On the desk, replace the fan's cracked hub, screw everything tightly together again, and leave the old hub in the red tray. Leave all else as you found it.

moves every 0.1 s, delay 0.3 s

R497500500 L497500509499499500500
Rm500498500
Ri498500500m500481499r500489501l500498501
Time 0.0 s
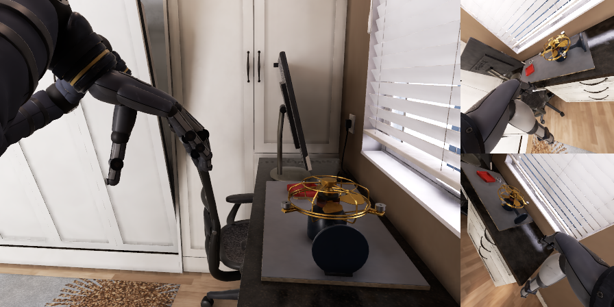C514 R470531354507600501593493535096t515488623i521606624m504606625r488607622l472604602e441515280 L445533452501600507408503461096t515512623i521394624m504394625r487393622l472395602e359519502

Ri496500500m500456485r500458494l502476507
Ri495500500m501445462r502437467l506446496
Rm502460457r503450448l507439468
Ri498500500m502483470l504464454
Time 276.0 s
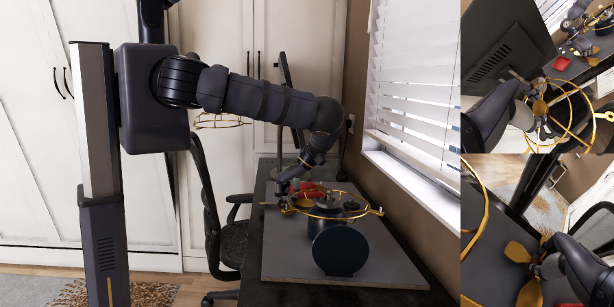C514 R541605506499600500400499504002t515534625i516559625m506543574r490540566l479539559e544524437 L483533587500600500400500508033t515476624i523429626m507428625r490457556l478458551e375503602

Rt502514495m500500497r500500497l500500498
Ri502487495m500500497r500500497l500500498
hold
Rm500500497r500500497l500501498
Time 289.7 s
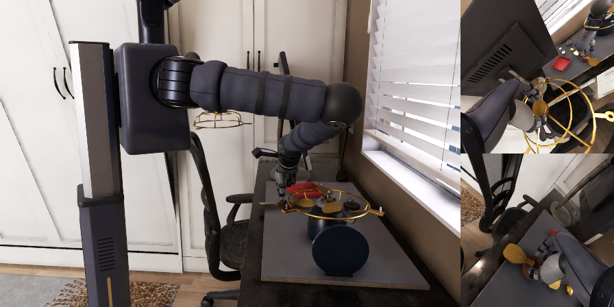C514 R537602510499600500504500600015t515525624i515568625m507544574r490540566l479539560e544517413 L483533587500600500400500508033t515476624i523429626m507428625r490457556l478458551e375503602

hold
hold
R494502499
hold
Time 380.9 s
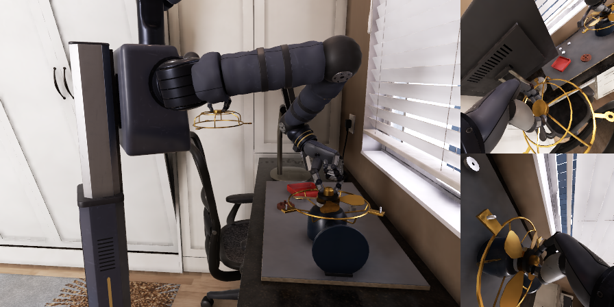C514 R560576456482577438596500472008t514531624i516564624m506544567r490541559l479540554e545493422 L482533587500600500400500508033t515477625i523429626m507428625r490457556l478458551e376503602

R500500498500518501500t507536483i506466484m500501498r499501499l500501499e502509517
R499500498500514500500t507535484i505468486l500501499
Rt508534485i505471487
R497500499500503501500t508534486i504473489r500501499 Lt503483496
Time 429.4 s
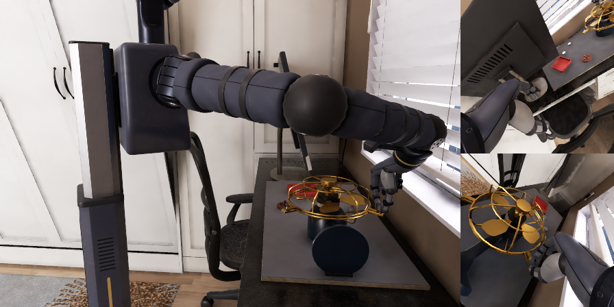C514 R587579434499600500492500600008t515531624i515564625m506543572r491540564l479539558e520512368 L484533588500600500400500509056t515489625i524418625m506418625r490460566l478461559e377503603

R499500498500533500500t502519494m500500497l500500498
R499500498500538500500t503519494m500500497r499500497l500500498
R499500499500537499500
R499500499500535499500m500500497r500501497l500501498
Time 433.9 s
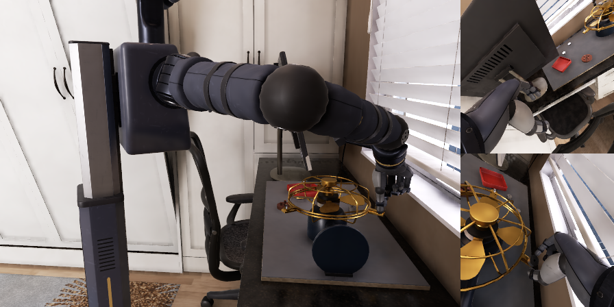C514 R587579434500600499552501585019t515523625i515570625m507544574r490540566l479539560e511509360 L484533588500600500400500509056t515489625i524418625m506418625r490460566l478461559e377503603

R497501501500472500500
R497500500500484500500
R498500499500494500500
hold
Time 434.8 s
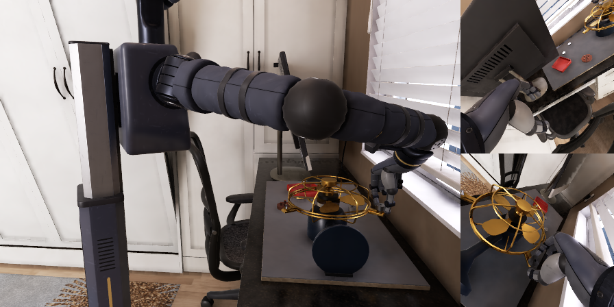C514 R587579434500600500491500600018t515523625i515570625m507544574r490540566l479539560e520514369 L484533588500600500400500509056t515489625i524418625m506418625r490460566l478461559e377503603

R498501499500501499500t500507498i500494498m500500499r500500499l500500499
R498501499500503500500t501514496i502487496m500500497r500500497l501500498
R499501499500511500500t502520493i503481493l501500497
R499500499500521500500m500500497r500500497
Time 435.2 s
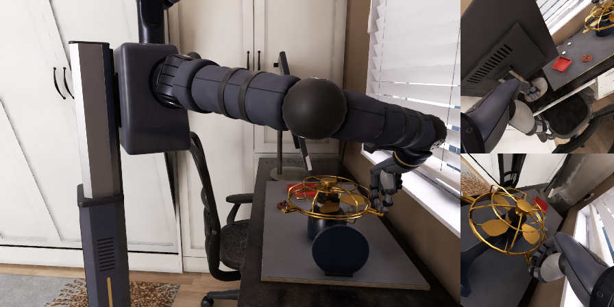C514 R587579435500600500492500600011t515529625i515566626m507544574r490540566l479539560e520514368 L484533588500600500400500509056t515489625i524418625m506418625r490460566l478461559e377503603

R498500499500531500500m500500497r500500497l501500497
R498500499500538499500m500500497r500500497
R498500499499538499500m500500497r500500497l501501498
R498500499500535500500i503482494m500500497r500500497l500500498
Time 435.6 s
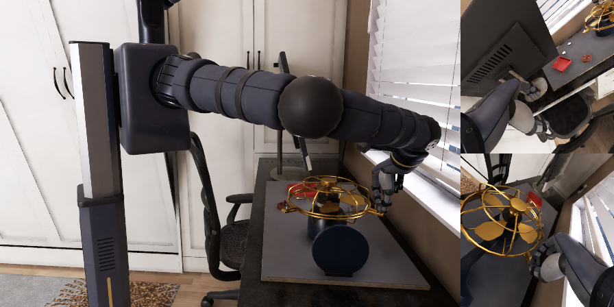C514 R587579434499600500509500600007t515531624i516564625m507544571r490540563l479539557e517513366 L484533588500600500400500509056t515489625i524418625m506418625r490460566l478461559e377503603

R499500500500533500500
R498500500500533500500m500500497r499501498l500501498
R498500500500534500500
R499500500500534500500m500500497
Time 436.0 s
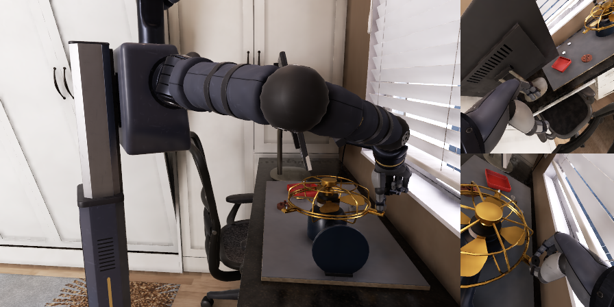C514 R586579434500600500559501580007t515531624i516564625m507544567r491540559l479539554e510509360 L484533588500600500400500509056t515489625i524418625m506418625r490460566l478461559e377503603

R499500500500536499500m500501498r500501499l500501499
R499500500500541499500
R499500500499545500500e538515532
R499500500499548500500t504519494r500501499l500501499
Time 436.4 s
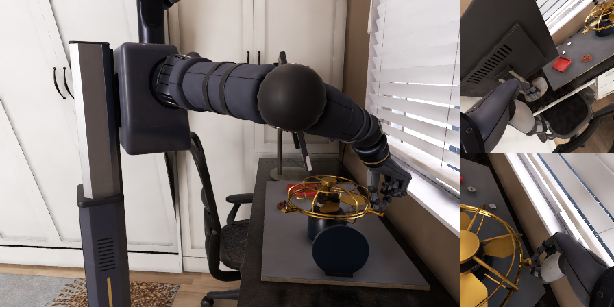C514 R586579434499600500591501542008t514531624i516563625m507544564r490541557l479540552e510509360 L484533588500600500400500509056t515489625i524418625m506418625r490460566l478461559e377503603

R500500500499550500500
R499500499499550500500
R499500500499550500500t505520494i502484495r500501500e540518551
R499500500500550501500
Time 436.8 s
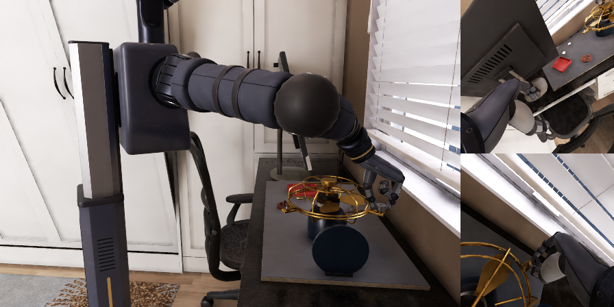C514 R586579435500600501595500470008t514530624i516563625m507545563r490542556l478542551e521515370 L484533588500600500400500509056t515489625i524418625m506418625r490460566l478461559e377503603

R499500500500546501500
R499500500499537501500i501485495
R499500500499525501500t506518494i501486495e520505537
R499500499500513501500t506516495i501488496
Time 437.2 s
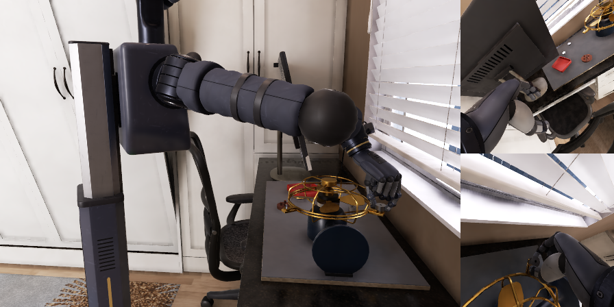C514 R586579434501600501557500418009t514530624i517562625m507545563r490543556l478542551e530519380 L484533588500600500400500509056t515489625i524418625m506418625r490460566l478461559e377503603

Rt505515495i502489496
Rt505514496i502489497
Rt504515495
Rt503509497i501493498
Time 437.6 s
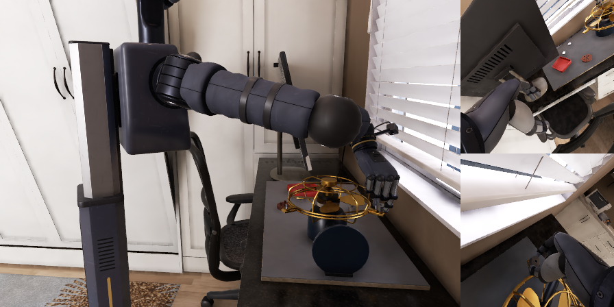C514 R586579435500600500522500402009t515530624i515563625m507545563r490543556l478542551e534521388 L484533588500600500400500509056t515489625i524418625m506418625r490460566l478461559e377503603

Rt500502500i500499500
R499501499500495500500t500499500i500501500
R499501500500486500500t500498500i500503500
R498501499500475501500t501497500i500504500
R498500499500462501500t501495500i500505500m500500502r500499501l500499501
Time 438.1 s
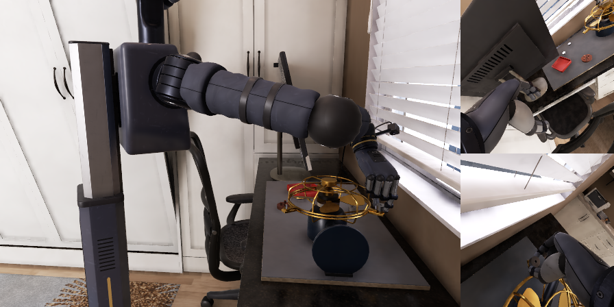C514 R587579435501600500524500403011t514528625i515564625m507545563r490543556l478542551e534521388 L484533588500600500400500509056t515489625i524418625m506418625r490460566l478461559e377503603

R498500499500453500500i500503500m500499506r500500503
R498501499500451500500i500502500m500498507r500499504l501498505e488492482
R497501498500451500500m499499507r500498507l500499503
R498500499501450500500m499500505l501499506
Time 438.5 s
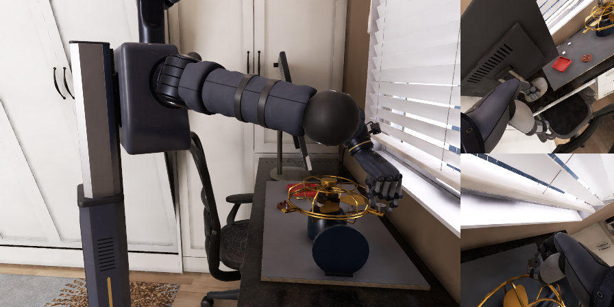C514 R587579435500600500563500422017t515525624i515569625m507545564r490542557l478541551e530518382 L484533588500600500400500509056t515489625i524418625m506418625r490460566l478461559e377503603

R498501499501451500500m500500502r500499505
R498501498501452500500m500500502l501499504
R498501498501455500500
R499500499501460500500
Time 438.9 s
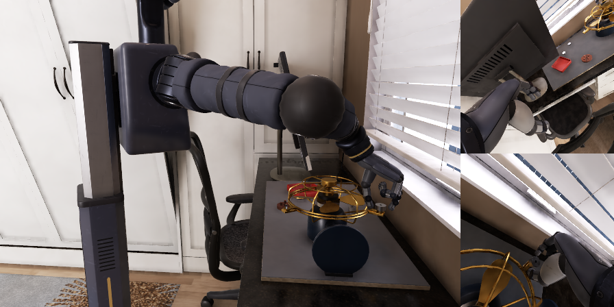C514 R587579435499600500599501486018t515523624i515570625m506543572r490540564l479540557e519513367 L484533588500600500400500509056t515489625i524418625m506418625r490460566l478461559e377503603

R499500499501465500500
R499500499501467500500
R499501499500468499500
R499500499500468499500e526506519
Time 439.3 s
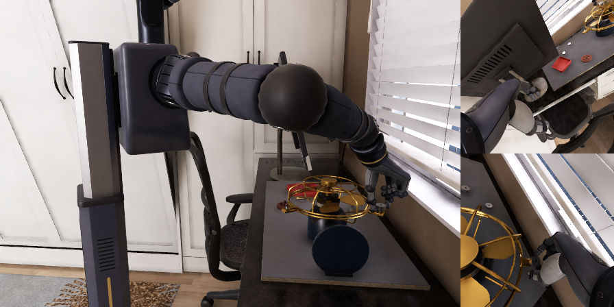C514 R586579435499600499587501549018t515523624i515570625m506543573r490540566l479539559e510509360 L484533588500600500400500509056t515489625i524418625m506418625r490460566l478461559e377503603

R498501499500467500500
R499499500501463500500
R497501501501460500500
R497500501501463500500
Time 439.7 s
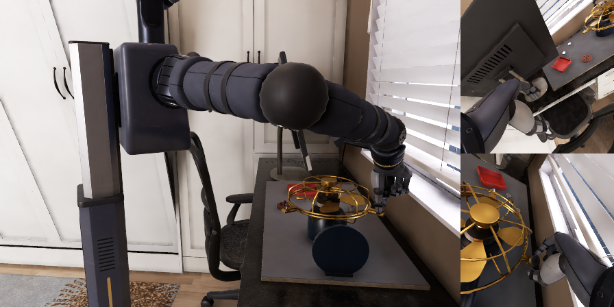C514 R587579434500600499555501584018t515523624i515570625m506543573r490540566l479539559e511509360 L484533588500600500400500509056t515489625i524418625m506418625r490460566l478461559e377503603

R497501500500470500500
R498500499500481500500
hold
hold
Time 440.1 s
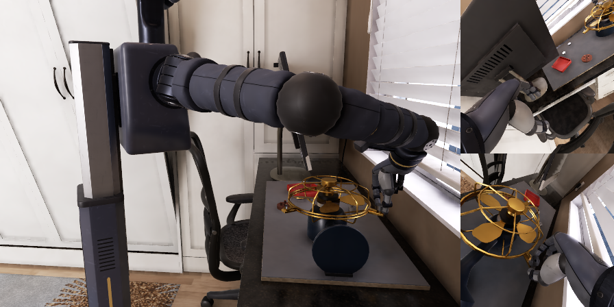C514 R587579435500600500498500600018t515523624i515570625m506543573r490540566l479539559e519512367 L484533588500600500400500509056t515489625i524418625m506418625r490460566l478461559e377503603

R498501499
Rt500502500i500499500
Rt500505500i500496500
R498501500
R498501500t500505500i500495500
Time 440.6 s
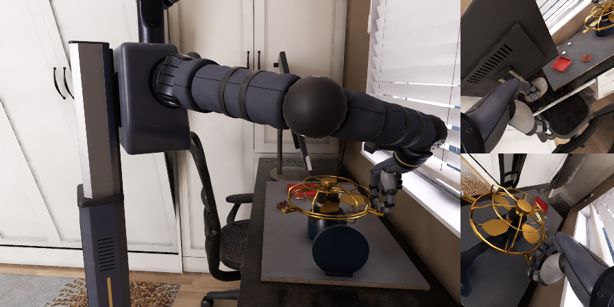C514 R587579434499600500491500600018t515523624i515570625m506543573r490540566l479539559e520513368 L484533588500600500400500509056t515489625i524418625m506418625r490460566l478461559e377503603

R498501500500501499500t500504500i500495500
Rt500503499i500496499
R498500499500502500500t500511497i501490497m500500498r500500498l500501498
R498500499500509500500t501518494i502484494m500500497r500500497l500500497
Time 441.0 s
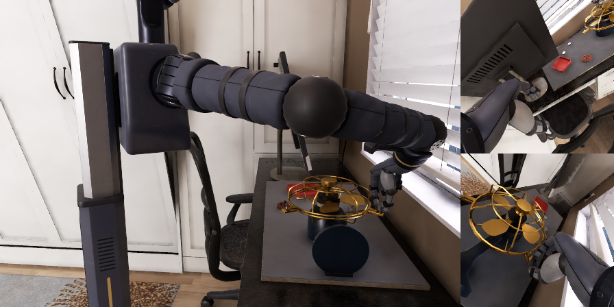C514 R587579435499600500492500600012t515528624i515566625m506543574r490540566l479539559e520513368 L484533588500600500400500509056t515489625i524418625m506418625r490460566l478461559e377503603

R499500499500518500500t502519494i503482494m500500497
R499500499500528500500t503519494m500500497r500500497l501500498
R498500499500536499500m500500497r500500497l501501498
R498500499499538499500m500500497l501501498
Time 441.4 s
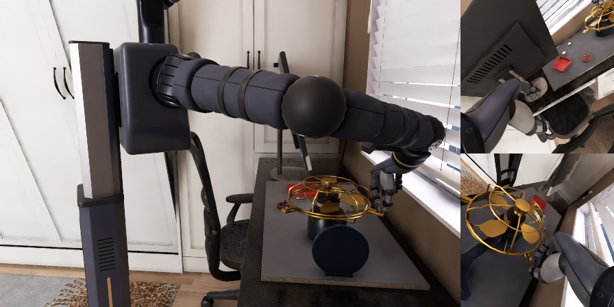C514 R587579435500600500498500600009t515530624i515564625m506543572r490540564l479539558e519513367 L484533588500600500400500509056t515489625i524418625m506418625r490460566l478461559e377503603

R498500499500536500500m500500497r500500497l500500498
R498500500500534500500
R498500500500533500500m500500497r500500497l500500498
R498500500500533500500
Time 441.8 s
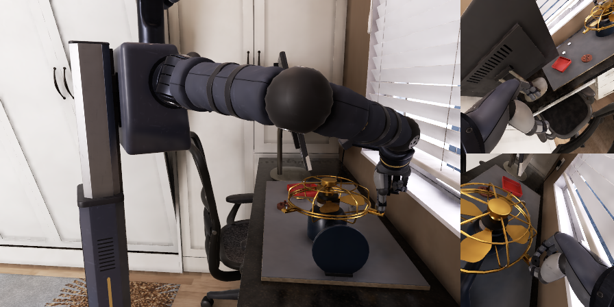C514 R587579435500600499545501589008t515530624i516564625m506543568r491540561l479540555e512510361 L484533588500600500400500509056t515489625i524418625m506418625r490460566l478461559e377503603

R498501500500533500500
R498500500500535500500m500501498r499501499l500501499
R499500500499540500500
R499500500499544500500
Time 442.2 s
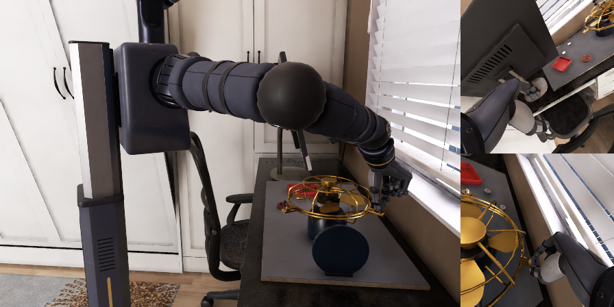C514 R587579434499600500582500557008t515530624i516563625m506543565r491540558l479540553e509509359 L484533588500600500400500509056t515489625i524418625m506418625r490460566l478461559e377503603

R499500500499547500500m500501500r500501499l500501499e542516538
R499500500499549500500
R499500500499550500500
R499500500499550500500t504519494r500502499
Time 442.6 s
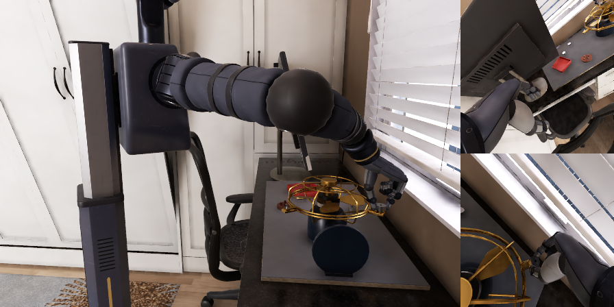C514 R586579434499600501600501493008t515530624i516563625m506544563r490541557l479541552e517512366 L484533588500600500400500509056t515489625i524418625m506418625r490460566l478461559e377503603

R499500500499550500500e538517553
R499500500499549501500
R499500500499540501500
R499500500500529501500
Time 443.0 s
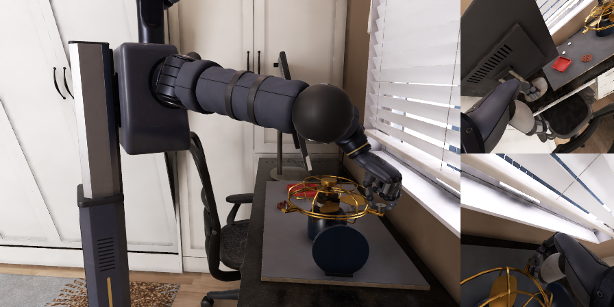C514 R586579434500600501576500434009t514530624i516563625m506545563r490542556l478542551e526517376 L484533588500600500400500509056t515489625i524418625m506418625r490460566l478461559e377503603

R499500500500516501500t506520493
R499500500500506501500
hold
hold
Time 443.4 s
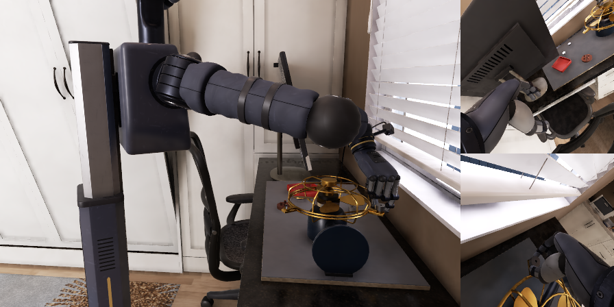C514 R587579435501600500526500404009t514530624i516563625m506545563r490543556l478542551e533521387 L484533588500600500400500509056t515489625i524418625m506418625r490460566l478461559e377503603

Rt503510498i501491498
R499500500500498500500t499500500i500499500
R499500500500489500500t500498500i500501500
R499501499500478501500t500497500i500502500e504496505
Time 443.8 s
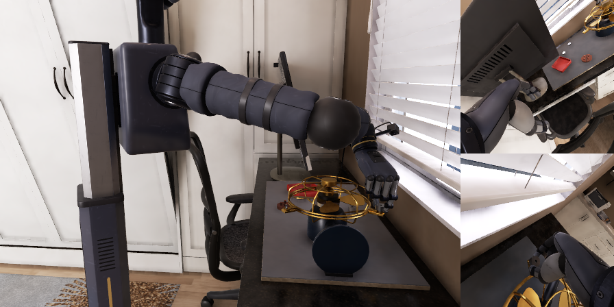C514 R586579435500600500521500402009t514530624i516563625m506545563r490543556l478542551e534522388 L484533588500600500400500509056t515489625i524418625m506418625r490460566l478461559e377503603

R498501499500466501500t501496500i501503500
R498500499500456500500i500503500
R497500499500451500500t501497500i500503500m500499504r500499502l500499501
R497501498500450500500i499502500m500498507r500498506l500498505
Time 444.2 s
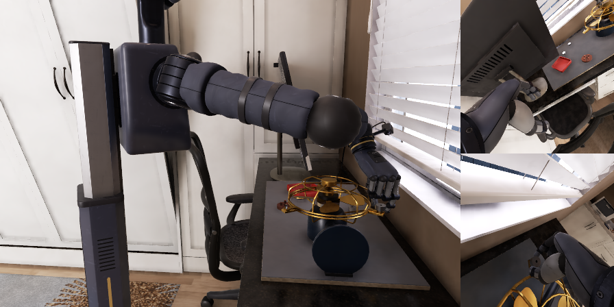C514 R587579435500600500544500410013t514527624i516566625m506545563r490543556l478542551e531519383 L484534588500600500400500509056t515489625i524418625m506418625r490460566l478461559e377503603

R498501498500450500500i499502500m500498507r500499504l500499504e485490482
R499501499500451500500m500500506r500497504l500499503
R499501499501452500500r500498504l500500502
R498501498501453500500m500500502
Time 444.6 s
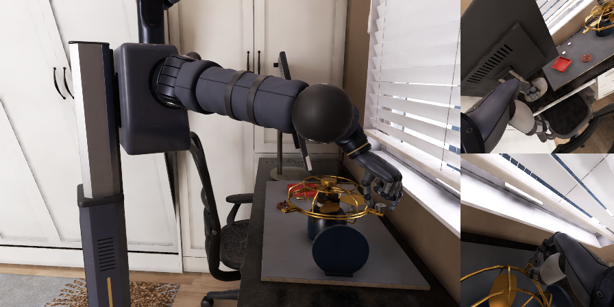C514 R587579435500600500589500454017t515524624i516569625m506544567r490542558l478540553e523515372 L484533588500600500400500509056t515489625i524418625m506418625r490460566l478461559e377503603

R498500498501459500500m500500502l501500502
R498501498501464500500r500500502
R499501499501467500500l500500502
R499500499500468500500r500501501l500500502
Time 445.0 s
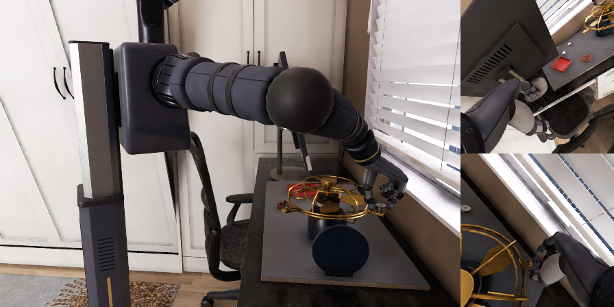C514 R587579435499600499597501526018t515524624i515570625m506543573r490539564l478540556e512510361 L484533588500600500400500509056t515489625i524418625m506418625r490460566l478461559e377503603

R499500499500468500500r500501501
R499501499500467500500
R498501500501465500500
R497500501501462500500
